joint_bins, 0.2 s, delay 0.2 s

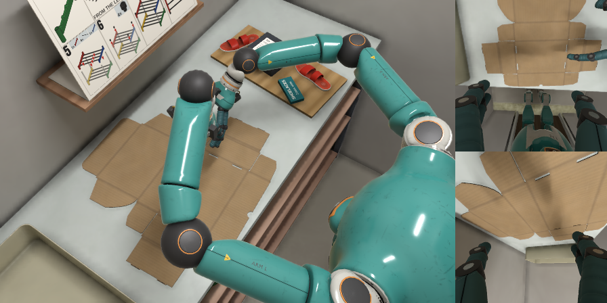R joints 105 60 -75 83 -64 50 53, 638 -61 156, 24 64 -73, -96 29 -6, 126, tips 0 -75 146, 12 74 147, -12 74 147. L joints 126 51 -64 83 -73 110 -25, 510 95 302, 0 0 -100, 0 -100 0, 126, tips 0 75 145, 12 -74 147, -12 -74 147. Torso joints 408. Base. Camera 121 565 1195, 32 -47 -82, -83 -56 0

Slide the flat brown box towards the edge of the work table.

128 120 132 117 99 146 117 255 128 128 128 128 128 128 128 128 128 128 128 128 128 128 128 128 255 128 128 128 128 128 128 128 128 128 128 128 128 128
